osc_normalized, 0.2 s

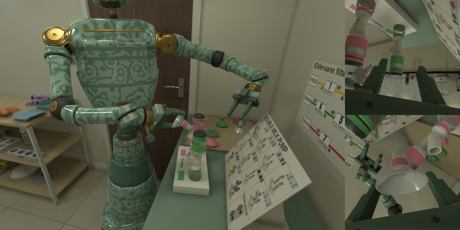R 355 207 1059, -21 93 -29, -47 -35 -81, 78. L 385 462 1062, 31 -70 -65, 94 33 9, 50. Base. Camera 976 12 1366, -88 25 -40, 27 96 0

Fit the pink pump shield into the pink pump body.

[-0.069, 0.002, -0.189, -0.155, 0.237, -0.168, -0.33, -0.190, 0.259, -0.153, 0.208, -0.083, -0.078, 0.10, 0.000, 0.000, 0.000]
